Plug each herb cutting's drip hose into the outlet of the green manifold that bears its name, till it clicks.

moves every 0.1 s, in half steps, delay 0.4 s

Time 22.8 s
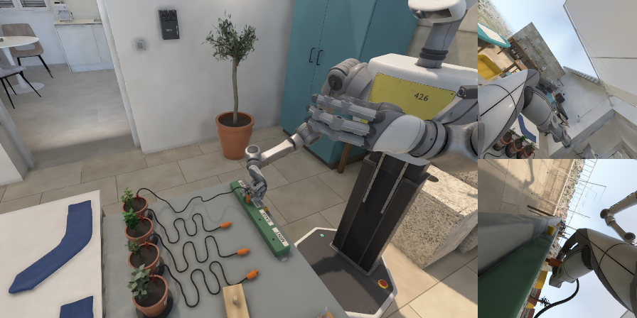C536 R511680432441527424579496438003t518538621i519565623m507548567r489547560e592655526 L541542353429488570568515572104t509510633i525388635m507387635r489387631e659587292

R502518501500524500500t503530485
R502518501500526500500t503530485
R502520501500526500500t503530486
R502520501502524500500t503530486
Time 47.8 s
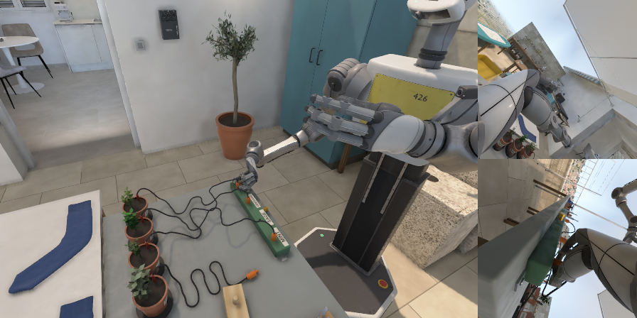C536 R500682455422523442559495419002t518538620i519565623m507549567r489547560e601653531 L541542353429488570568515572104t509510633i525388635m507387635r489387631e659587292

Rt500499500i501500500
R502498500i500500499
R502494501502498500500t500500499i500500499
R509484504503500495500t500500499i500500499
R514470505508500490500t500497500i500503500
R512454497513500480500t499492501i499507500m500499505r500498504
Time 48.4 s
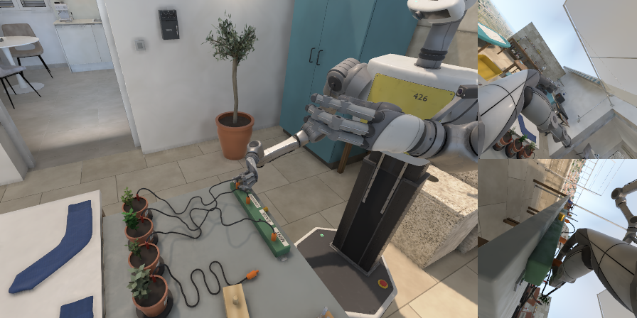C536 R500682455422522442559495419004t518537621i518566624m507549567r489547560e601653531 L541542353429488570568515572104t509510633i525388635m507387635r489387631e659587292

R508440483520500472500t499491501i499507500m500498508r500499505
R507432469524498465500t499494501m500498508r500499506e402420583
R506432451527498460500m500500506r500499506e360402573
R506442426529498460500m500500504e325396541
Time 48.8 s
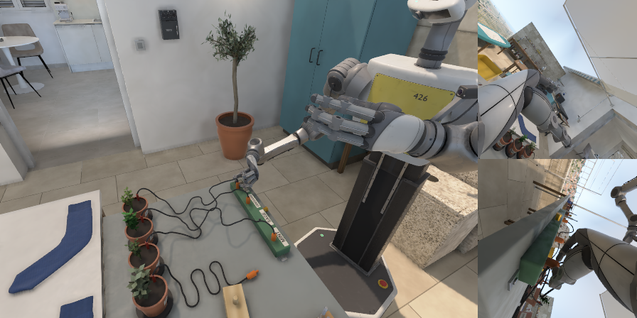C536 R501679455423527442559495419007t517535621i518568623m507549567r489547560e601650535 L541542353429488570568515572104t509510633i525388635m507387635r489387631e659587292

R506456403529498460500m500501503r500498504e313410495
R506472389526500464500m500500502e327446447
R506486381523500467500e355484409
R507492376521500470500
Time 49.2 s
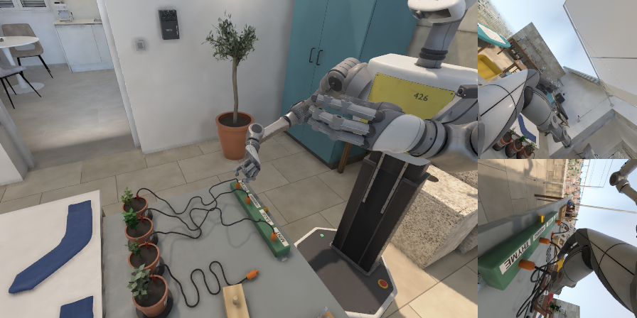C536 R503667449433554449558495419018t516527622i517575623m507546577r489545567e581634552 L541542353429488570568515572104t509510633i525388635m507387635r489387631e659587292

R509494376521498470500
R509496376519498470500
R509496376520500472500
R509496374520500472500
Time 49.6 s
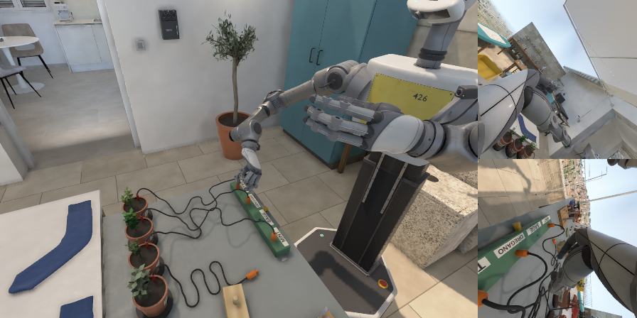C536 R505662427450578462556496417018t516527622i517575623m507547580r489543571e546621543 L541542353429488570568515572104t509510633i525388635m507387635r489387631e659587292

R509500376520500472500
R508512378521500470500
R507528383523500467500
R505550391522500465500
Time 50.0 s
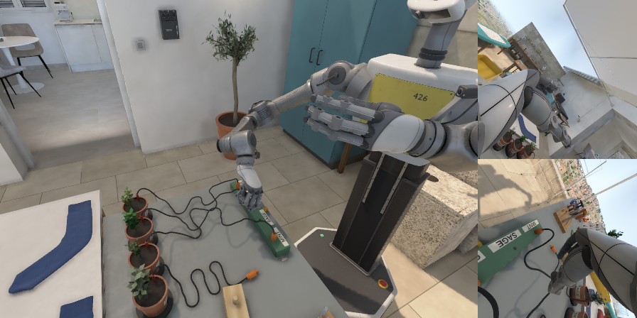C536 R507663404466590474556497417018t516527622i517575623m507547580r489543571e527625514 L541542353429488570568515572104t509510633i525388635m507387635r489387631e659587292

R505566406523500467500
R502568429520500472500
R502562452517500477500
R503548470512502484500
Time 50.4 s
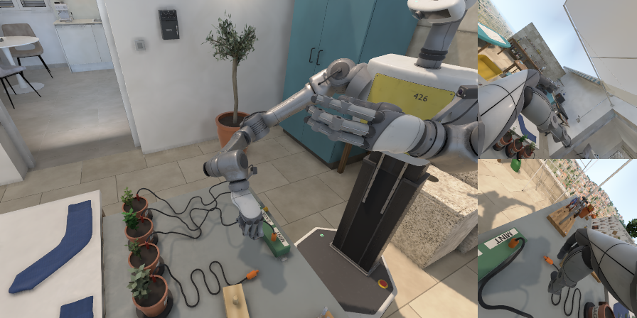C536 R509666375490599492555499417018t516527622i517575623m507547580r489543571e519625480 L541542353429488570568515572104t509510633i525388635m507387635r489387631e659587292

R501532481506502492500
R500514494501500498500
R500504502
hold
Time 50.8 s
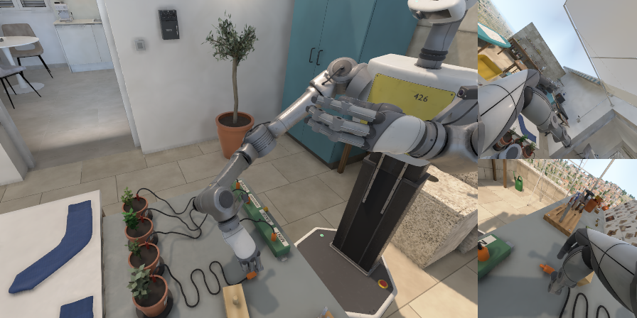C536 R511679360511599507556499417018t516527622i517575623m507547580r489543571e523622451 L541542352429488570568515572104t509510633i525388635m507387635r489387631e659587292

hold
R501520504t500502500i500498500
R503540505t501505500i501495500
R504544507500502500500
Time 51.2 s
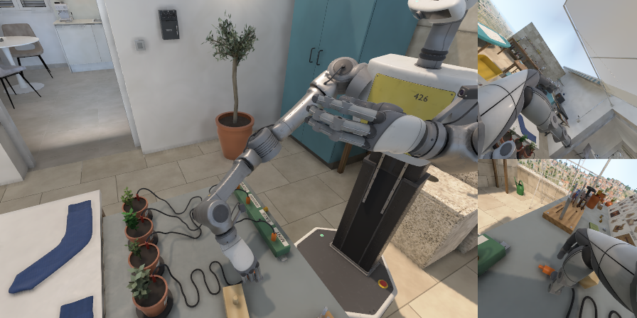C536 R511685357517598512555500417018t516527622i517575623m507547580r489543571e525621443 L541542353429488570568515572104t509510633i525388635m507387635r489387631e659587292

R503534505t501505500i501495500
R503522503t501504500i500496500
R503510503t501504500i500496500
R501504504t501504500i500496500
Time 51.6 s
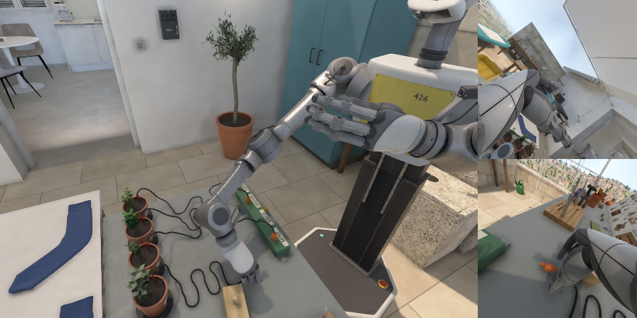C536 R511689357517598511555500417015t516529622i518573623m507547580r489543571e526622442 L541542353429488570568515572104t509510633i525388635m507387635r489387631e659587292

Rt500501500i500496500
Rt501506498i501494498
R501498504t501518493i503483491m500500497r500501497
R501482504499500502500t503530486i506474483r500500497
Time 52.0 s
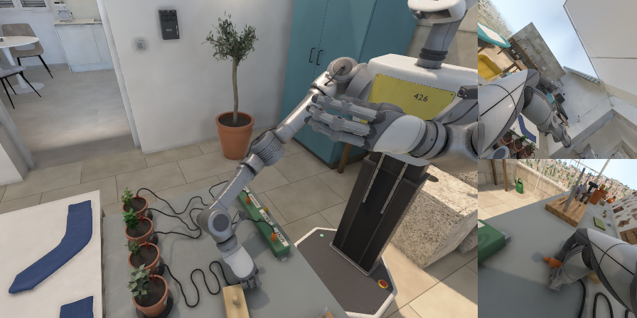C536 R511695357517598511555500416007t517534622i518567623m507547580r489543571e528623440 L541542353429488570568515572104t509510633i525388635m507387635r489387631e659587292

R501460504495498505500t503529486i506473483m500500496r500500497
R501436510489498513500t502523490i505478487m500500497r500500497
R502416516482498519500t501517494i503483491m500500497r500500497e476510576
R499408529474496527500t501514495i503486493m500500497r500500497e477512595
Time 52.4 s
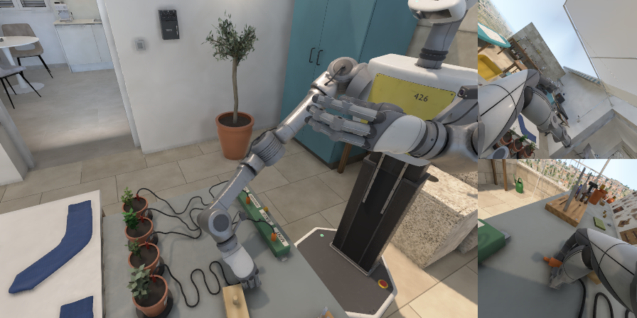C536 R511695357517598511555500416004t517536622i519565623m507547579r489544570e528623440 L541542353429488570568515572104t509510633i525388635m507387635r489387631e659587292

R494410541470494535500t501517494i503483491m500500497r500501497e479508604
R492424556468494537500t501521492i504480489m500500497r500501497
R491444568466494538500t502524489i505477486m500500497r500501497
R489462579466494538500t503527487i506474484m500500497r500501498
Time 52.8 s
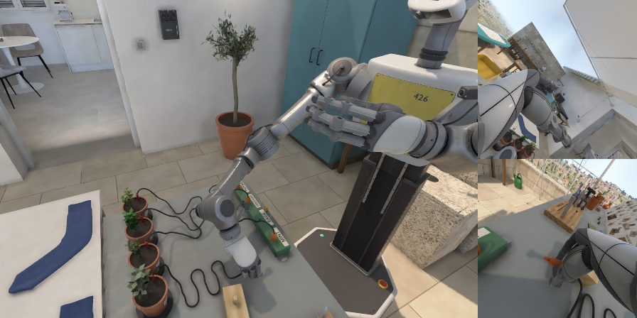C536 R511683358508600504556499417002t518537621i519565622m507547575r489544566e524625453 L541542353429488570568515572104t509510633i525388635m507387635r489387631e659587292

R490478589468494537500t503530485i506472481m500501498
R495488592468494537500t503530486i506472482m500501498r500502499
R500496595466494538500t503529486m500502499
R509504593466494538500t503529486m500501499
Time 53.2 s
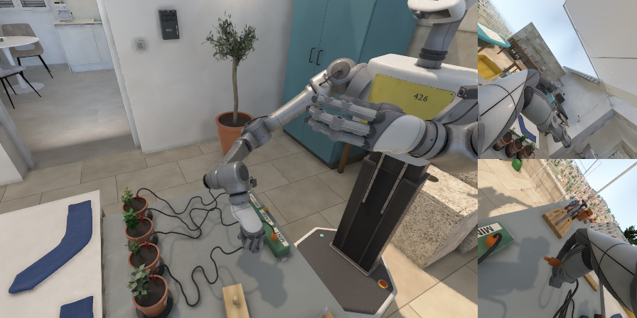C536 R508667368481596480560495420002t518537621i519565622m507547571r489545562e521627478 L541542353429488570568515572104t509510633i525388635m507387635r489387631e659587292

R519512588467494540500t503529486
R531518579467494540500t503529486
R541522570467494540500t503529486
R549530555467496540500t503529486e665574546
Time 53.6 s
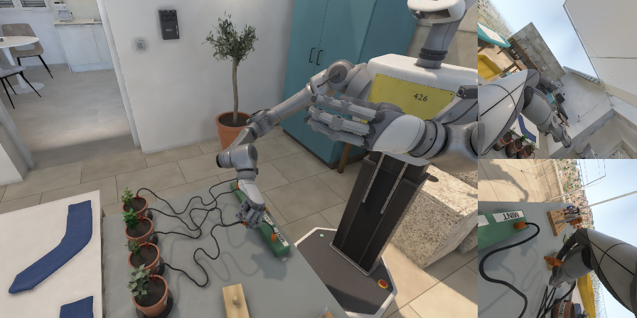C536 R506663386458580457565493424002t518538621i519565622m507548568r489547560e529631507 L541542353429488570568515572104t509510633i525388635m507387635r489387631e659587292

R553538544467498540500t503529486e694592506
R545540532470498535500t503529486
R537540522475498529500t503529486
R521538511483500521500t503529486
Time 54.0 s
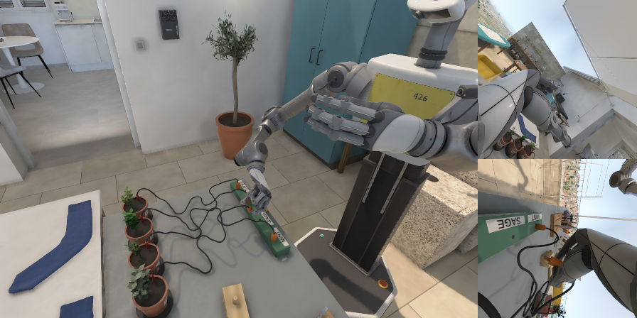C536 R510664401444557440570494429003t518538621i519565622m507549567r489547560e550637530 L541542353429488570568515572104t509510633i525388635m507387635r489387631e659587292

R508534506488502516500t503529486
R500522502t503529486i506472481
Rt502525489i505476485r500500499
Rt501519493i504480489m500501498r499501498
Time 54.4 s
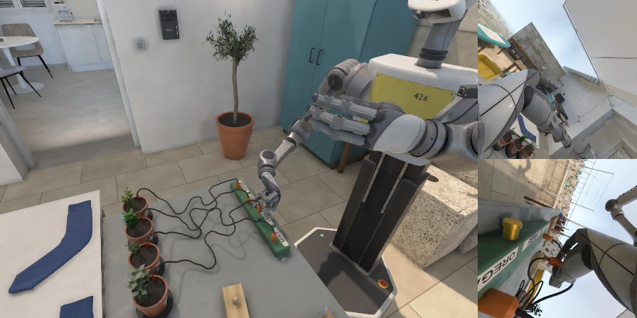C536 R520671409435523428574496433003t518538621i519565622m507549567r489547560e587653528 L542542353429488570568515572104t509510633i525388635m507387635r489387631e659587292

R502498501t501514496i503485493
Rt500512496i502487494m500500499
Rt500513496m500499501r500500501
Rt500513496
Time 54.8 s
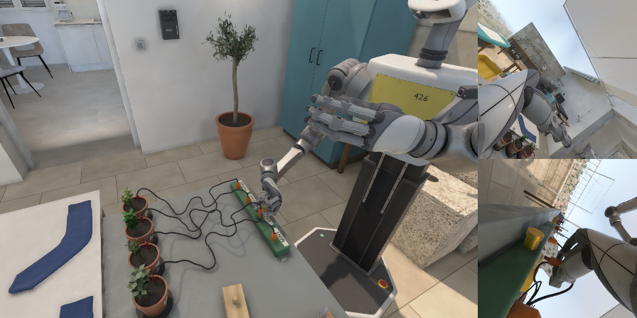C536 R521676410433514427574498432003t518538621i519565622m507549567r489547560e595657522 L541542353429488570568515572104t509510633i525388635m507387635r489387631e659587292

Rt501513495m500500501r500499501
Rt501514495
R500504502502500500500t501514495
R502512500t501514495
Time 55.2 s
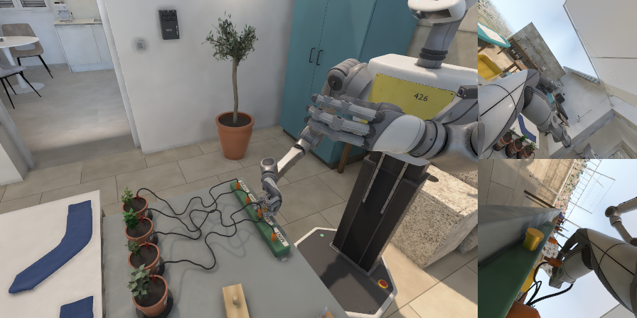C536 R521676410433515427573498432004t517537622i519565623m507549566r488547559e595657522 L541542353429488570568515572104t509510633i525388635m507387635r489387631e659587292

R502516500502498500500t501513495
R502514501t501513495
R500512502t500514495
R502510501t500514495
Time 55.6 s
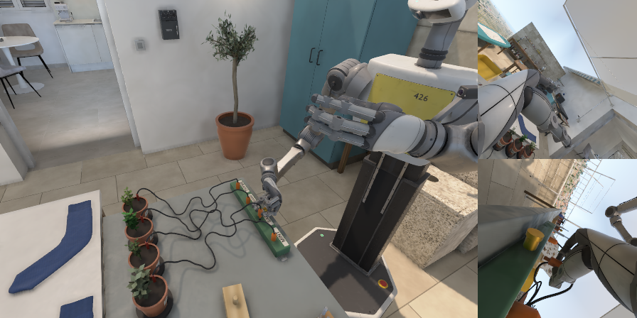C536 R521676410433515427573498432004t517537622i519565623m507549567r488547560e595657522 L541542353429488570568515572104t509510633i525388635m507387635r489387631e659587292

R502508501t501517494i503484492
Rt501520492i504481490
R500506502t502523490i505478487
Rt502526488i505476485
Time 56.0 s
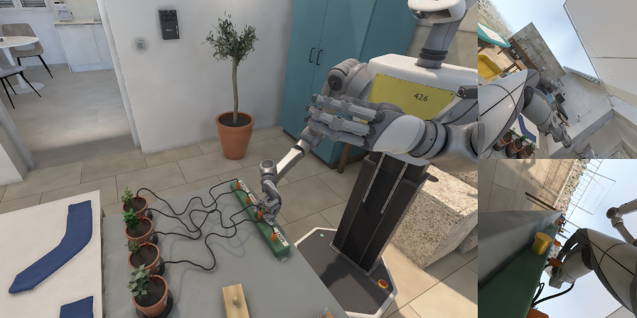C536 R521679409434516427574498433004t517537622i519565623m507549567r488547560e595657521 L541542353429488570568515572104t509510633i525388635m507387635r489387631e659587292

Rt503531484i506472481
R500510502t503530485
R500516502500502500500t503531485i506471481
R503518503500510500500t503530486
R503516503502518500500t503530486
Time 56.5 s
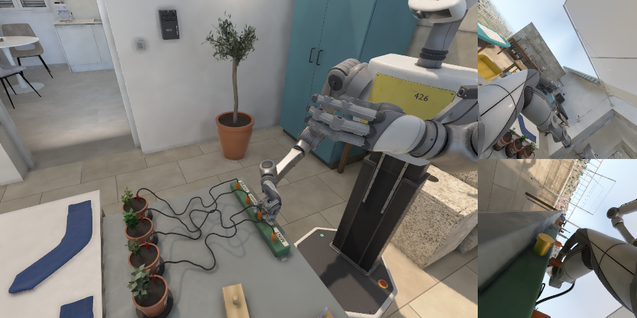C536 R521680409434516427574498433003t518537621i519564622m507549567r488547560e595658521 L541542353429488570568515572104t509510633i525388635m507387635r489387631e659587292

R503516503502524500500t503531485
R502516501500524500500t504531485
R502518501500524500500t504531485
R502518501502524500500t504531485e551506472
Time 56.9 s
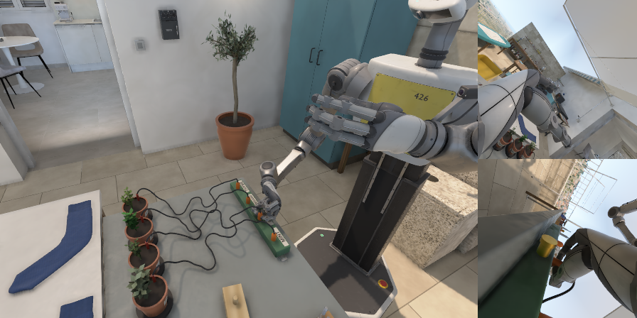C536 R521681409432516428572498431003t518538621i519565622m507549567r488547560e597658520 L541542353429488570568515572104t509510633i525388635m507387635r489387631e659587292

R502520501502526500500t504531485e545504476
R503522503500524500500t504531485e548504471
R503516503500516500500t504531485e539504474
Rt504531485
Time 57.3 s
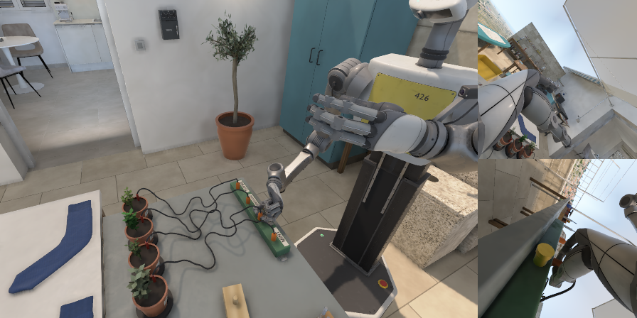C536 R521681409422516439562498421003t518538621i519565622m507549567r488547560e606659516 L542542353429488570568515572104t509510633i525388635m507387635r489387631e659587292

Rt504531484
Rt504531484
R503514503t504531484
R503504503t504531484
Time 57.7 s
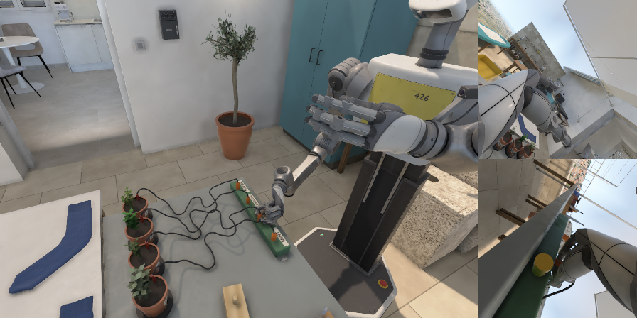C536 R521682410413516453547498412003t518538621i519564622m507549567r488547560e613660512 L542542353429488570568515572104t509510633i525388635m507387635r489387631e659587292

R503496503t504531484e497498511
R503494503t504531485e496498509
Rt503531485e502498501
Rt503531485
Rt503531484
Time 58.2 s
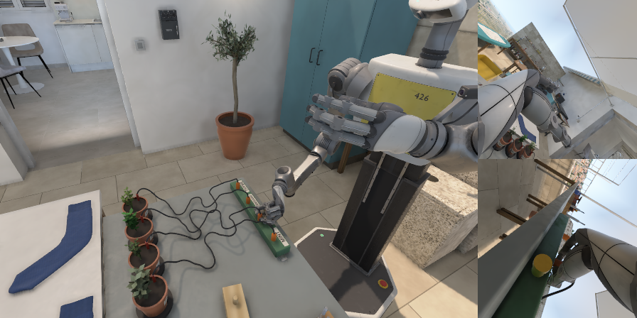C536 R521682410413516454547498412003t518538621i519564622m507549567r488547560e613660513 L542542353429488570568515572104t509510633i525388635m507387635r489387631e659587292

Rt503525488i505475485
R503498503t501510497i502490496
Rt500499500i500499500
Ri500501500
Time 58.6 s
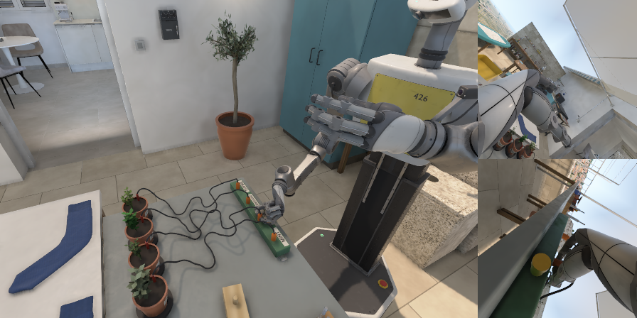C536 R521682410413517454546498411003t518538622i519565623m507549567r488547560e613660514 L541542353429488570568515572104t509510633i525388635m507387635r489387631e659587292

hold
R505490505t500500499i500500499
R510480506t500498499i500501499
R510470506503500495500t499493500i499505499m500499503r500499503
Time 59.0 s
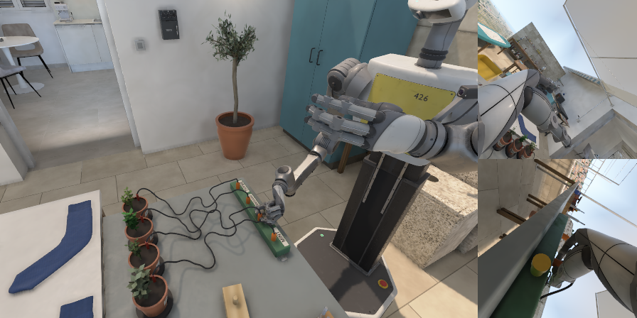C536 R521682410413516454546498411004t518537622i519565623m507549567r488547560e613660514 L541542353429488570568515572104t509510633i525388635m507387635r489387631e659587292

R507464504504500491500t498489501i498511500m500498507r501498506
R504462501506500490500t498488501i498512501m500498508r501497507
R506458499503498489500t498489501i498511502m500499508r500498507e297424600
R503452503503498487500t498489504i499510505m500500506e260388580
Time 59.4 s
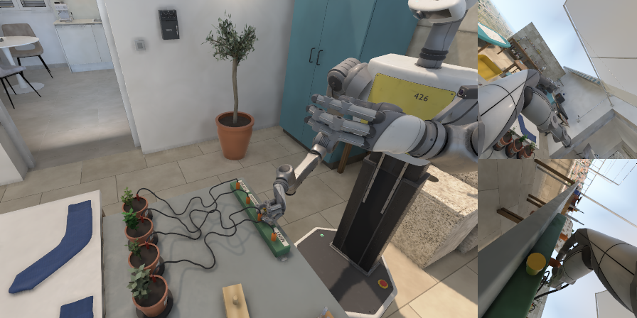C536 R522681410413516454546499411007t517536622i519568623m507549567r488547560e613659516 L541542353429488570568515572104t509510633i525388635m507387635r489387631e659587292

R497452513507498486500t498489507i500510508r500500503e297384546
R496456516512500484500t498493506
R499452511512500482500
R497434513513498478500t500500501
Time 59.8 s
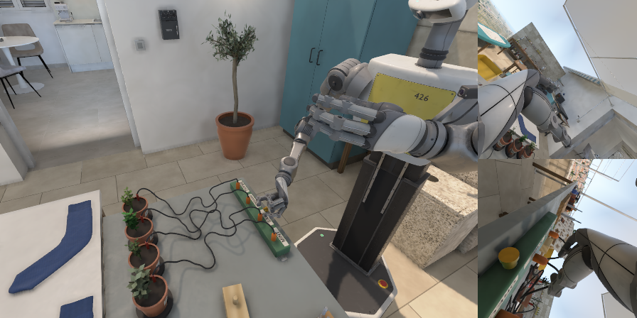C536 R523672410414524455546499411026t515522622i516581624m507546576r489543568e584649534 L541542353429488570568515572104t509510633i525388635m507387635r489387631e659587292

R493418520517498471500t500499501e383366501
R489420528519500468500m500500501e395354502
R485436531516500473500e432368507
R488452526511500481500
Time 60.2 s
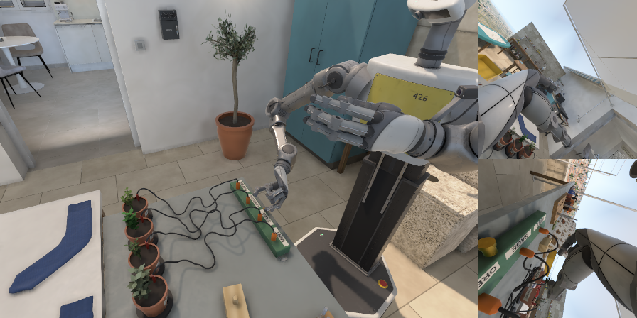C536 R523664412417535457546499411041t513512629i516591632m507547580r489543571e550628541 L541542353429488570568515572104t509510633i525388635m507387635r489387631e659587292

R492464518507500486500
R498480509504500491500
hold
hold
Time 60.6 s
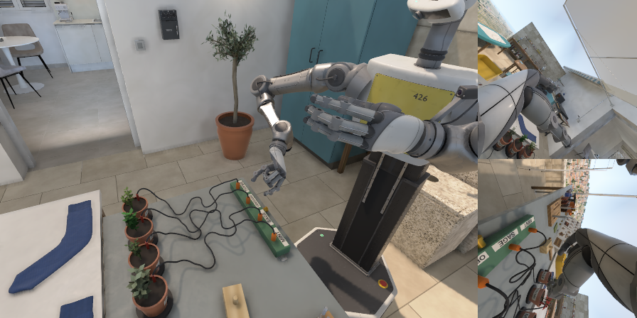C536 R521650417427556461547500412042t512511631i516591632m507547580r489543571e530600542 L541542353429488570568515572104t509510633i525388635m507387635r489387631e659587292

hold
R502498501
hold
hold
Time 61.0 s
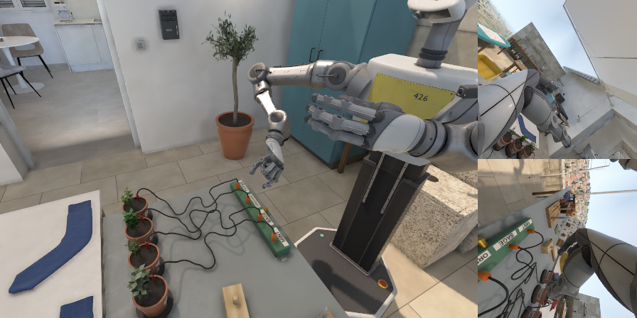C536 R520644421433565464547500412042t512511631i516591632m507547580r489543571e527589543 L541542353429488570568515572104t509510633i525388635m507387635r489387631e659587292

hold
R504498501
hold
hold
hold
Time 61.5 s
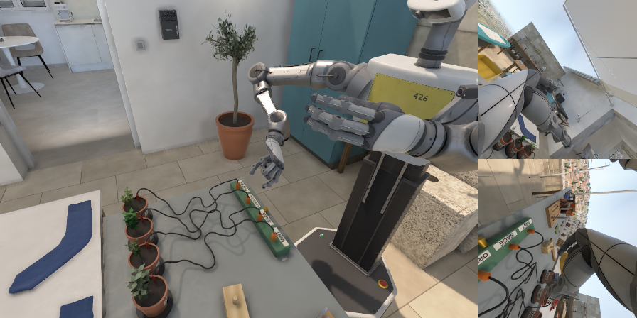C536 R519644421433565464547500412042t512511631i516591632m507547580r489543571e527589543 L541542353429488570568515572104t509510633i525388635m507387635r489387631e659587292

hold
hold
hold
hold
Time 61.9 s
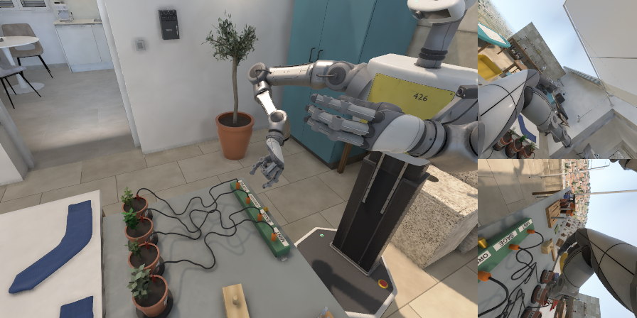C536 R520644421433565464547500412042t512511631i516591632m507547580r489543571e527589543 L541542353429488570568515572104t509510633i525388635m507387635r489387631e659587292

R502498500
hold
hold
hold
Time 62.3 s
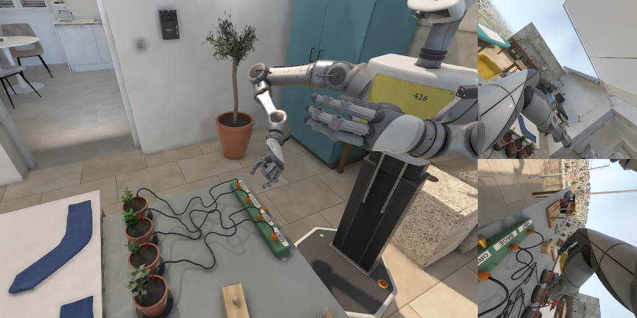C536 R520644421433565464547500412042t512511631i516591632m507547580r489543571e527589543 L541542353429488570568515572104t509510633i525388635m507387635r489387631e659587292

hold
hold
hold
hold
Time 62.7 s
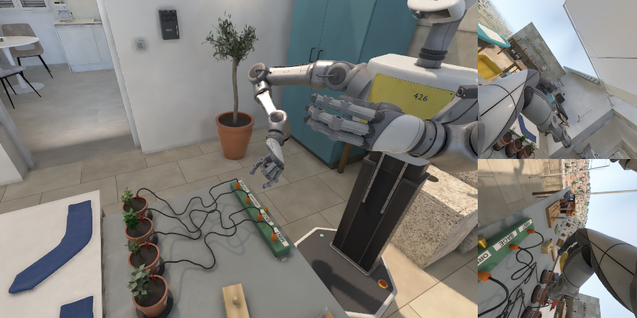C536 R520644421433565464547500412042t512511631i516591632m507547580r489543571e527589543 L541542353429488570568515572104t509510633i525388635m507387635r489387631e659587292

done
